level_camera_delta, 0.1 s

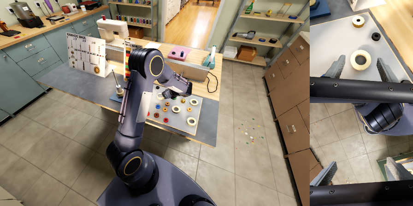R 348 303 -66, 0 100 0, -82 0 57, 110. L 59 585 557, -47 71 53, 75 0 66, 69. Camera 653, 0 78 62, 100 0 0

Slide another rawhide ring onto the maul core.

R500500500500500500500 L498502502
